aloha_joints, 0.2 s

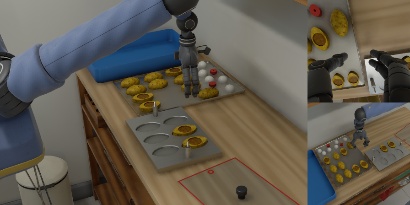R joints 122 28 -122 106 -67 23 -84, 752 -137 84, 0 0 -100, -38 -93 0, 61, tips 0 -43 176, 15 41 178, -15 41 178. Torso joints 537. Base. Camera -160 -1623 958, 40 79 -47, 87 -48 -6
[2.134, 0.497, -2.135, 1.852, -1.174, 0.394, -1.464, 0.40, 0.000, -0.043, 0.176, 0.015, 0.041, 0.178, -0.015, 0.041, 0.178, 0.537, 0.000, 0.000, 0.000]

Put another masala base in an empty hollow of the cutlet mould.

[2.097, 0.418, -2.108, 1.757, -1.179, 0.401, -1.405, 0.40, 0.000, -0.043, 0.177, 0.015, 0.041, 0.178, -0.015, 0.042, 0.178, 0.536, 0.000, 0.000, 0.000]
